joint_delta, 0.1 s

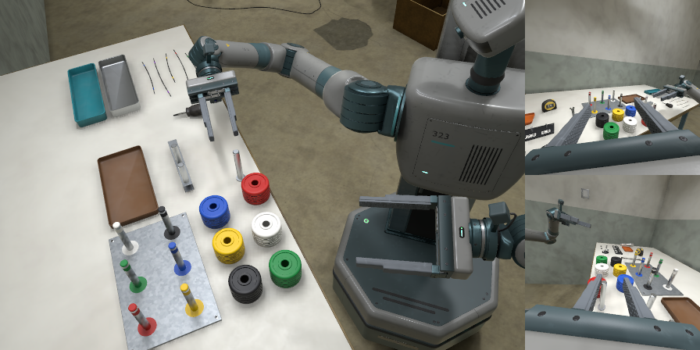R joints 113 142 -79 118 -35 74 -50, 229 -554 137, 81 53 -26, 54 -84 -2, 49. L joints 70 18 -48 130 -117 51 40, 466 -163 224, 16 -98 -10, -96 -18 23, 100. Torso joints 444. Camera 895 -133 875, -58 -29 -76, -35 93 -9

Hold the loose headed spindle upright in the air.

R543516427470486560426500 L477417452528380543542500
